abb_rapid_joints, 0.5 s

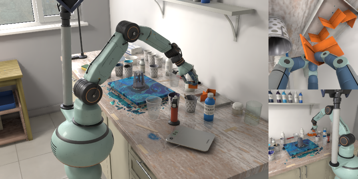R joints -8 32 87 -45 37 48, 665 -18 1067, 47 -36 -81, 86 -4 51, 0, tips 0 -6 145, 8 5 146, -6 3 146. Torso joints 311. Base. Camera -422 -1382 1800, 40 82 -41, 89 -45 -2
MoveAbsJ [-7.6,32.3,86.9,-45.3,37.4,48.1], vmax, fine, tool0;
g_MoveTo 0.0;
Set_thumb [0.0,-6.2,145.4];
Set_index [8.2,5.1,146.3];
Set_middle [-5.6,2.6,145.7];
Set_torso [310.5];
Set_base [0.0,0.0,0.0];

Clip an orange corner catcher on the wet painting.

MoveAbsJ [-18.6,24.9,99.1,-48.2,53.6,77.9], vmax, fine, tool0;
g_MoveTo 24.7;
Set_thumb [0.0,14.7,131.5];
Set_index [-19.9,-11.1,123.1];
Set_middle [20.6,-11.8,123.2];
Set_base [-0.1,0.0,0.0];
